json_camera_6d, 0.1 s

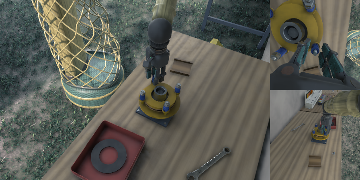R 86 -58 938, 0 63 78, -58 -63 51, 36. Camera 815, 0 -64 -77
{"arm": {"position": [0.086, -0.058, 0.938], "rotation": [-0.814, 0.451, -0.367, -0.582, -0.630, 0.514], "gripper": 0.036}}

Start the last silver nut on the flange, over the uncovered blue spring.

{"arm": {"position": [0.086, -0.060, 0.936], "rotation": [-0.814, 0.450, -0.368, -0.581, -0.630, 0.515], "gripper": 0.036}}
